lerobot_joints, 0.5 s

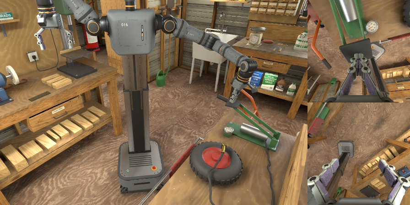R joints 4 145 111 144 -77 12, 402 -337 553, 0 0 -100, 0 -100 0, 106. L joints -1 68 77 72 -93 18, 372 567 203, -15 -9 -98, 50 -87 0, 0. Torso joints 922. Camera 1312 -6 814, -84 9 -53, 11 99 -1
{"right_j1.pos": 4.0, "right_j2.pos": 145.4, "right_j3.pos": 110.5, "right_j4.pos": 144.4, "right_j5.pos": -77.1, "right_j6.pos": 11.8, "right_grip.pos": 100, "left_j1.pos": -1.4, "left_j2.pos": 68.3, "left_j3.pos": 77.1, "left_j4.pos": 72.3, "left_j5.pos": -93.5, "left_j6.pos": 17.8, "left_grip.pos": 0, "t1.pos": 922.2}

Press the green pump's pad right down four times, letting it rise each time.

{"right_j1.pos": 3.6, "right_j2.pos": 145.9, "right_j3.pos": 110.3, "right_j4.pos": 144.9, "right_j5.pos": -76.9, "right_j6.pos": 11.5, "right_grip.pos": 100, "left_j1.pos": -4.6, "left_j2.pos": 58.5, "left_j3.pos": 74.8, "left_j4.pos": 63.7, "left_j5.pos": -87.4, "left_j6.pos": 16.3, "left_grip.pos": 0, "t1.pos": 922.0}
